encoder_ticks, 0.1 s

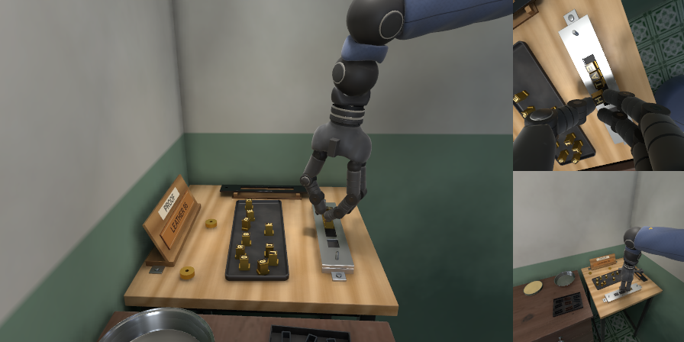R joints 117 42 -118 103 -71 14 -35, 805 -268 70, 10 6 -99, -99 -7 -11, 5, tips 0 -15 177, 15 15 179, -15 9 177. Torso joints 568. Base. Camera 530 340 406, 56 -75 -36, -80 -59 -1
3381,2526,704,3215,1243,2204,1647,5,0,-15,177,15,15,179,-15,9,177,568,0,0,2048

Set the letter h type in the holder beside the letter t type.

3374,2530,702,3219,1250,2206,1660,0,0,-11,175,15,9,177,-15,9,177,569,0,0,2048
